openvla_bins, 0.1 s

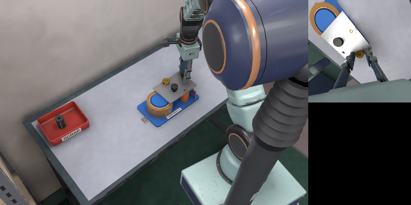R 123 -114 1269, 0 63 78, -26 -75 61, 37. Base. Camera 997, 0 -64 -77

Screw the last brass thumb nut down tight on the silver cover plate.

127 128 128 128 99 94 68 128 128 128
